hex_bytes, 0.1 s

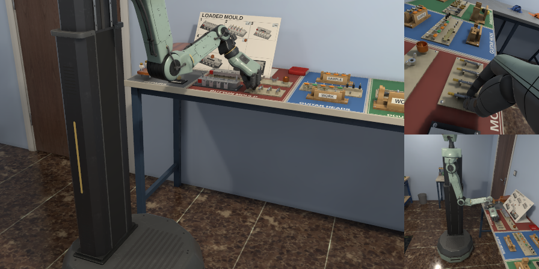R 218 530 1766, 13 94 32, 85 6 -53, 0, tips 20 46 149, 22 70 150, 8 52 90, -13 48 80. Base. Camera 555, 1 40 92, 100 -2 0

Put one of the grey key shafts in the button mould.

8058007F6800800800FFF8028267F78037E57F7800800800800800800800800800
